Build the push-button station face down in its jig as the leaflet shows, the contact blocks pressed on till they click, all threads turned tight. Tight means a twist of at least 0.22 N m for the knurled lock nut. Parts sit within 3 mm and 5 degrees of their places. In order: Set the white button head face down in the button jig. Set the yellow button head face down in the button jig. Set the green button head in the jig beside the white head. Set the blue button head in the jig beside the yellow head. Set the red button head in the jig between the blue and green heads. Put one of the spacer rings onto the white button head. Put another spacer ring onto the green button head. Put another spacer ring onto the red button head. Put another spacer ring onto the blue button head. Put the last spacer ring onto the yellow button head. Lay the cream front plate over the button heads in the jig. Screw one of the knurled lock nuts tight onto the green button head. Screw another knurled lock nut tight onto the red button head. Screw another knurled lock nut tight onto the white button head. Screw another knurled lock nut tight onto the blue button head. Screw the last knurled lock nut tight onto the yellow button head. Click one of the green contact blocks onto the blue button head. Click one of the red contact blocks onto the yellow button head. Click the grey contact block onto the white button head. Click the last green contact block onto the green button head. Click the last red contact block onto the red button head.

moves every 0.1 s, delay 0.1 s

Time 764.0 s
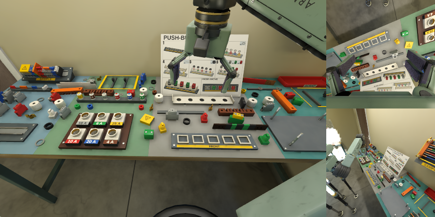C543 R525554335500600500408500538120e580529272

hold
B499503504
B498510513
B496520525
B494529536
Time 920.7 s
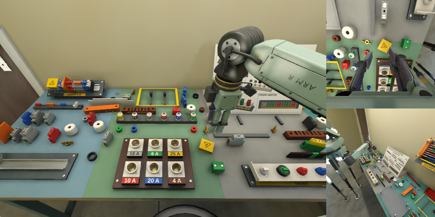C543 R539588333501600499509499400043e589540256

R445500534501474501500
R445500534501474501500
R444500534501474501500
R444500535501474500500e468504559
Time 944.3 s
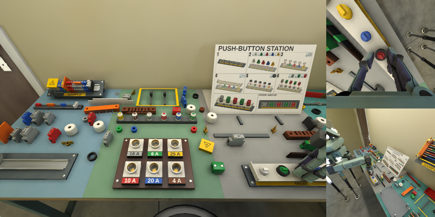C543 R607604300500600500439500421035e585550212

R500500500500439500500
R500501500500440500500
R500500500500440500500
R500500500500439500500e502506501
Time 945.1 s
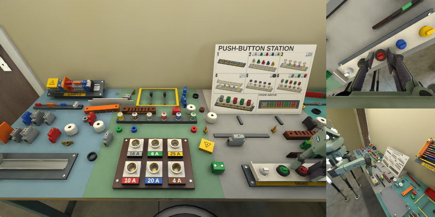C543 R607604300500600501590500457035e588559212

R500500499500439500500
R500500500500440500500e501503500
R500501500501440500500e499497500
R500500500500440500500
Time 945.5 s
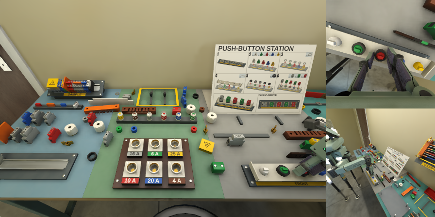C543 R607605300500600500595500530035e588559213

R500499499500440500500e501504500
R500500500501439500500e499498499
R500500500501440500500
R500500500500440499500e501504500
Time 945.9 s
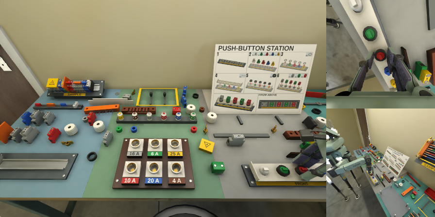C543 R607604299500600500531500595035e587558212

R500501501500440500500e499496499
R500500500500440500500
R500499499500440500500
R500500500501444500500
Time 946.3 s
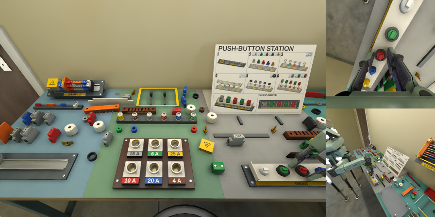C543 R607604299500600500450500586035e588558213

R500500500500459500500
R500500500500480500488
R500500500500496500500
R500500500500507500500
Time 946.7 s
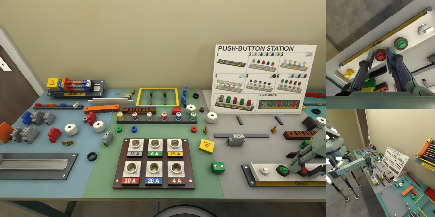C543 R607604299500600500416500554032e588562213

R500500500500528500500e497489498
R500500500500548500500
R500500500500558500500
R500500501499560500490
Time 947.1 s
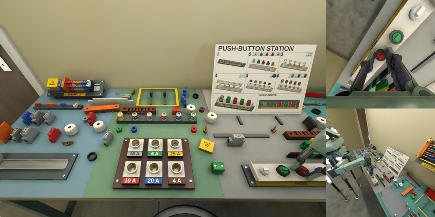C543 R608604299500600500448500585030e588559212

R500500501499561500500
R500500501500560500500
R500500500500560500500
R500500500500561500500
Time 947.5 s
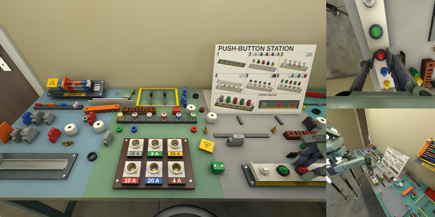C543 R607604299500600500530500595030e586552212

R500500501500562500500
R500500501500561500500e497493499
R500500501500561500500e499497500
R500500501500561500500e499498499
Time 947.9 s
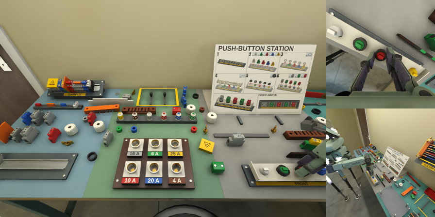C543 R607604299500600500592500539030e584546212

R500500500500560500500e500501499
R500500500500561500500
R500500500500561501500e501504499
R500500500500562501500
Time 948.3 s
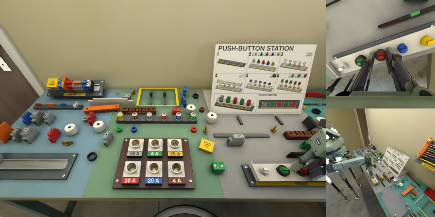C543 R607604299501600500590499457030e583545212

R500500501500561501500e502505500
R500499501500562500500e501502500
R500499501500561500500e501503500
R500499500500562500500e500501499
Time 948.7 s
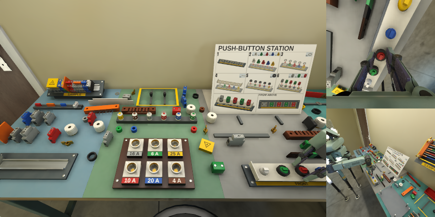C543 R607605300500600500527500404030e584546212

R500500500500563500500e499498500
R500500501500559500500e501503500
R500500500500539500500
R500500500500517500500
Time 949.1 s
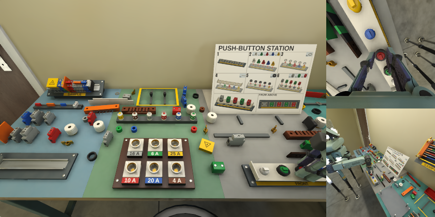C543 R608604300500600500449500414031e584546212

hold
hold
R499500501500502500510
R499500501500502500505
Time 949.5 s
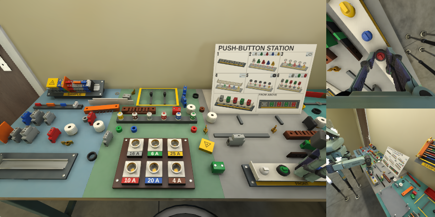C543 R607604299500600500444500417030e584547212

hold
hold
R501499499
R501494500
R500487500500499500500
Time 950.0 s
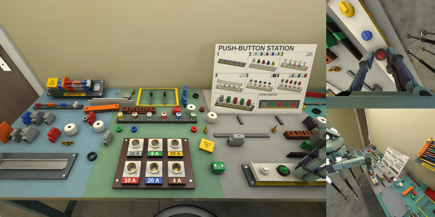C543 R607604300500600500443500418035e584546212

R499477501500498500500e499494502
R496469503501494501507
R489469512501483501500
R481474522500469501500
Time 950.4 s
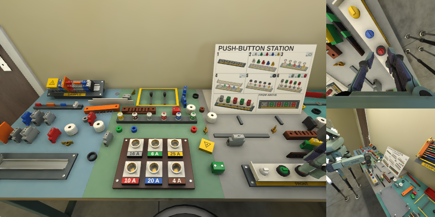C543 R607596300500600500446500416036e583544213

R473483531500457501500
R469490535500450502500
R467496536500448502500
R467499538500446502500
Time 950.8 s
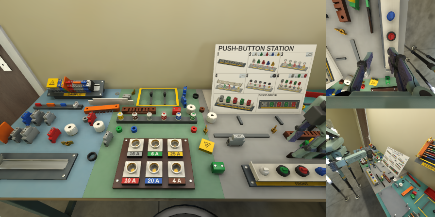C543 R597588311498600500498500400042e587544223

R467500538500446502500
R468500537499447502500
R467500537499446502500e501495546
R467500537499446501500
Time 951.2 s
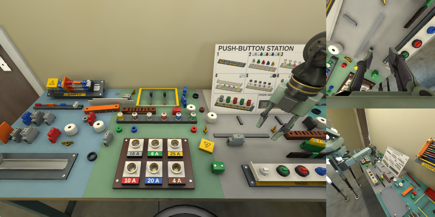C543 R585587325497600497560500420042e592548241

R468499536499448500500
R467500537499447501500e496504550
R467501538498446501500e490494546
R469500536499447500500e487493545
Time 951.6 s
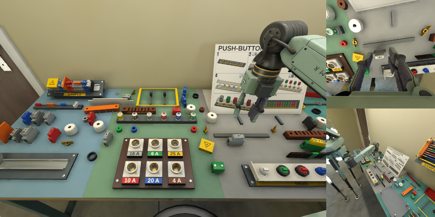C543 R570587342500600492600500493042e591547262

R468499537499446499500
R468500537499446499500
R468500537499447499500
R467500539500446499500
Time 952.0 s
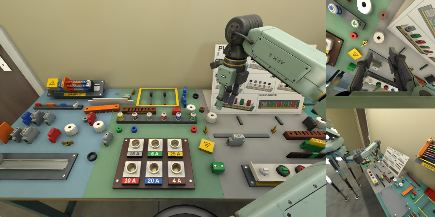C543 R558587358507599491577500563042e586546281

R468501544500448498500
R471502549500452498500
R478504555501462499500
R485506558501474499500
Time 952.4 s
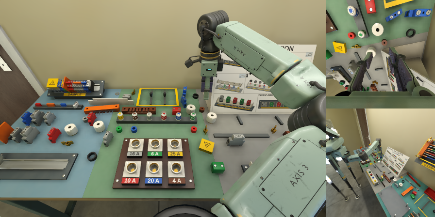C543 R545588375513599497516501599042e576549299

R493507553501487500500
R497506545501494500500
R500505531
R501503520
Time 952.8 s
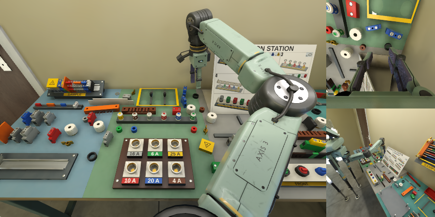C543 R541590397513599500490501600042e563551314

R502501511
R502500505
R501500502
hold
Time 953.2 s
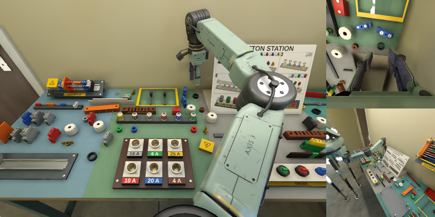C543 R541591402514599501490501600042e559551318

hold
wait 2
R502506500500503500500
R504515501500505500500
R507529501500507500500
